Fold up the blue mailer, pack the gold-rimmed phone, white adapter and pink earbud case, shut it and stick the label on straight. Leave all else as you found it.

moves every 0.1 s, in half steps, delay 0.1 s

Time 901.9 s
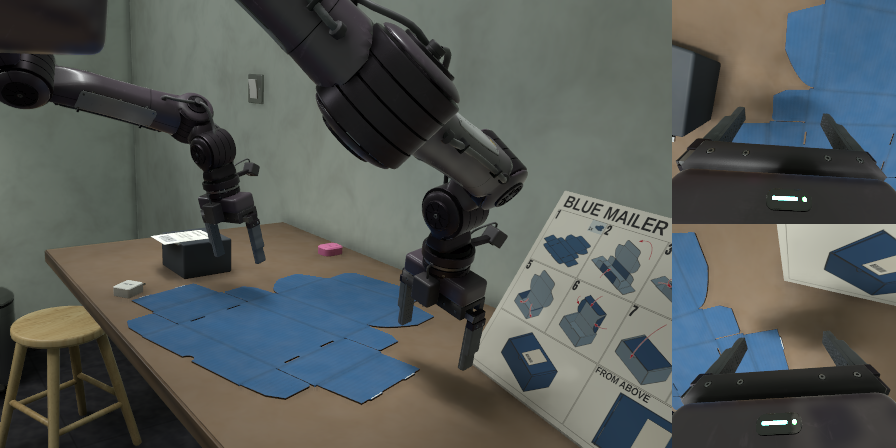C513 R536592466498597526564521426110e509503379 L455589548521597509576489436110e371503512

R452490586497484492500e491504580
R458488573497486490500e491500567
R464486560497488490500
R473486547499490492500
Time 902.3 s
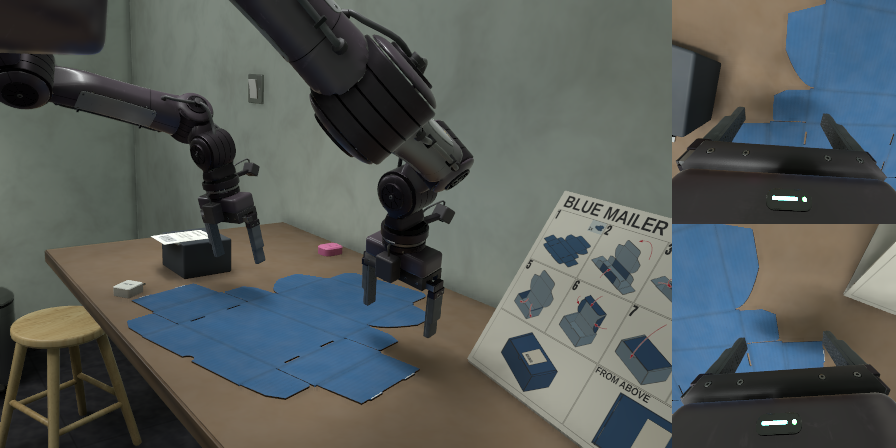C513 R525591485503597523574514434110e507504395 L454589548521597509576489436110e371503512

R482488532499492494500
R488492516
hold
R498498500
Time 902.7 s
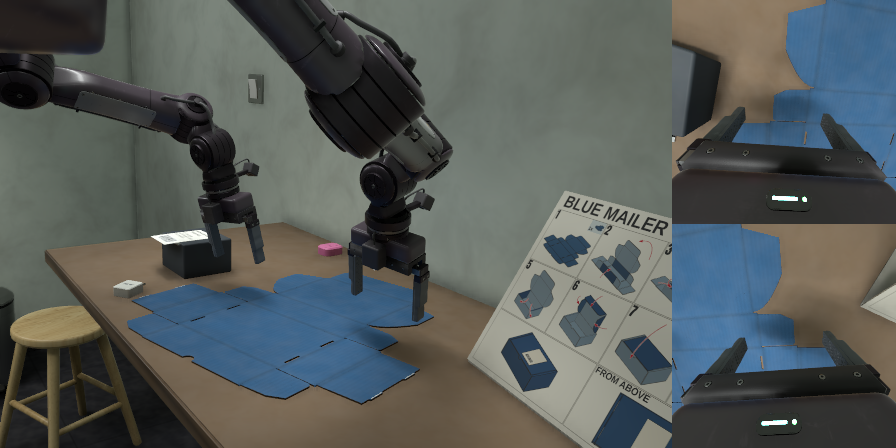C513 R522589492505597522577510437110e505504402 L454589548521597509576489436110e371503512

hold
hold
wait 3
R497496495
hold
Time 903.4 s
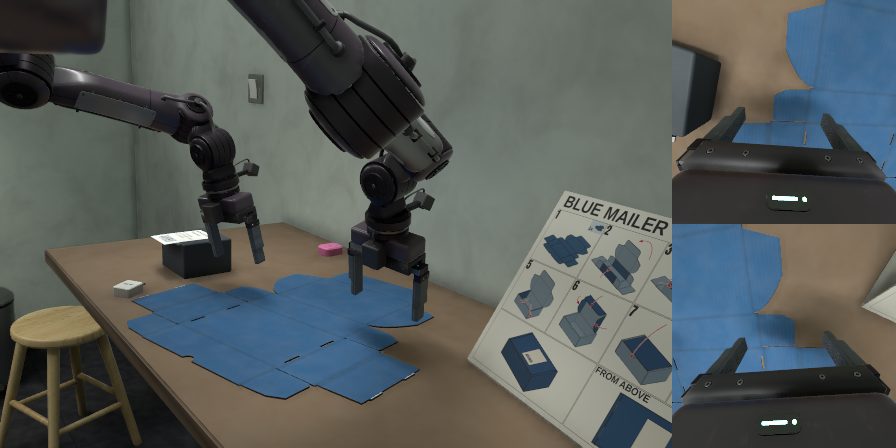C513 R522589492505597522577510437110e505504402 L454589548521597509576489436110e371503512

hold
hold
R498506498500500500460 L498506498502500500460
R498516498500500500460 L498514498502500500460
R496524497500498500460 L501524496500500500460
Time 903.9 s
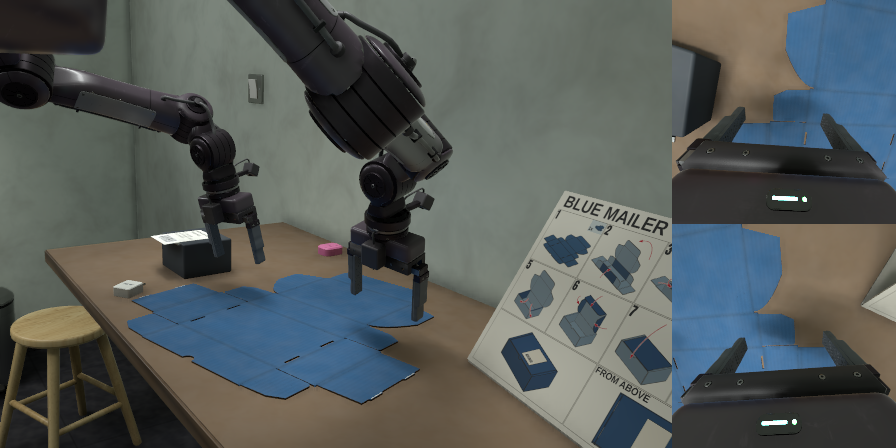C513 R522589491505597522577510437110e505504402 L455589548521597510576490436110e371504512

R496530499 L501530496
R496536499 L501536494500500500460
R496540499500500498460 L501540494502500500471
R496538499502500498467 L503538494
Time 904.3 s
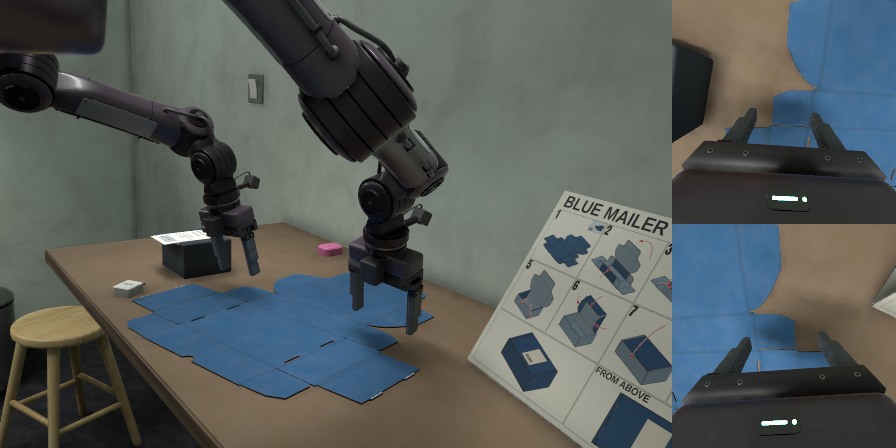C513 R521596492505597522577510438089e503505404 L455596547521597509576490436070e373505511

R496532499 L501532496
R496522499500500500500 L501522496
R498514500 L498514498
R498506500 L498506498
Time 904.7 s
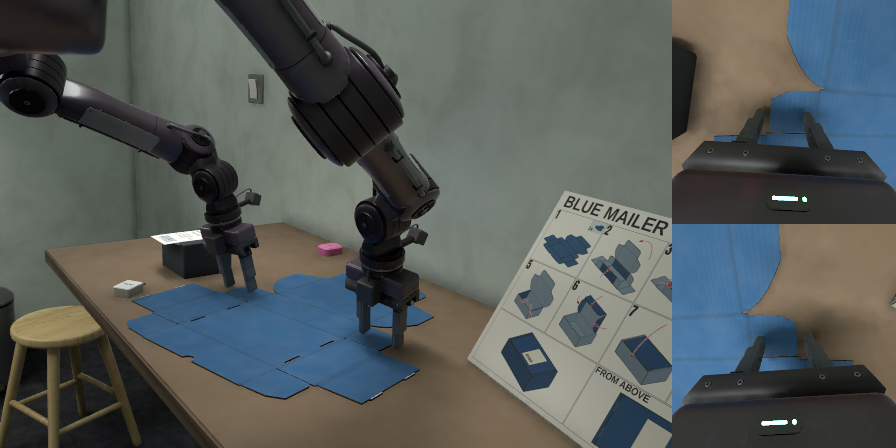C513 R521604492505597523578510438056e501507407 L456604547521597510576490435056e377506509

L498502498
hold
hold
R487504506 L507502491498500500500
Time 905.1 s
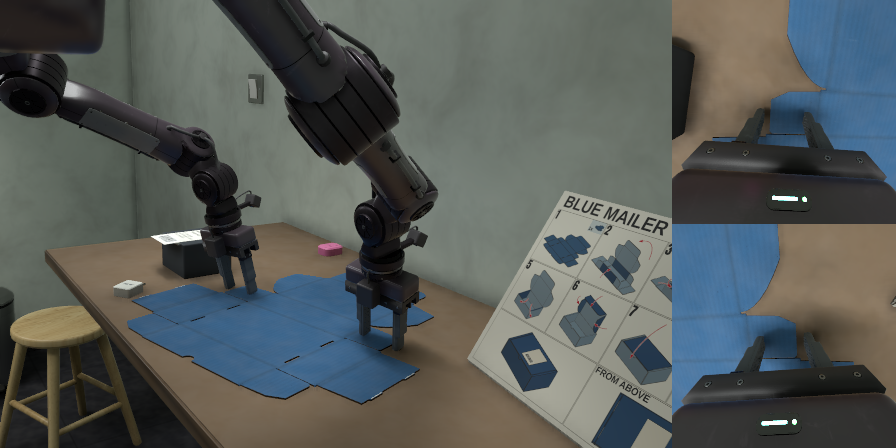C513 R521604492506597522578510438056e500507407 L456604547521597510576491435056e377506509

R478504515 L514502484
R475502517501500504500 L517502482
R480500511 L512498489
R487494506 L507492491
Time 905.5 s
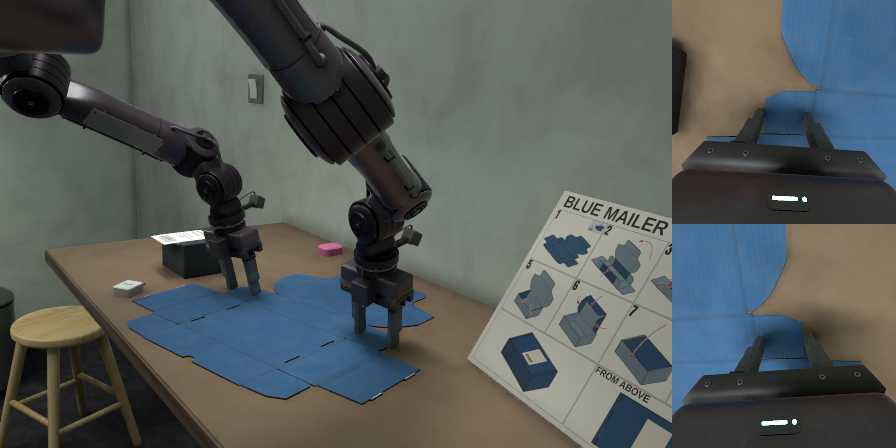C513 R519604494506598521577509437057e499507409 L457604545520597511576491436057e379507508

R485486506 L507486491
R485478508 L510478489
R483472508 L512472485
R483470510 L514470484
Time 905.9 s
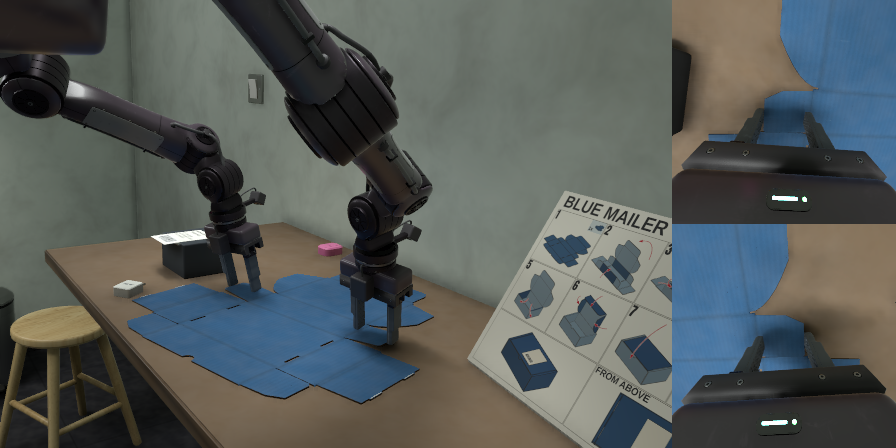C513 R519602494506598521577509437058e500507408 L458602545519598511576492436057e378507509

R480470513 L517470482
R475470517e503494508 L521470479
R473470521e503494510 L525470477
R468472524e498496512 L528472474
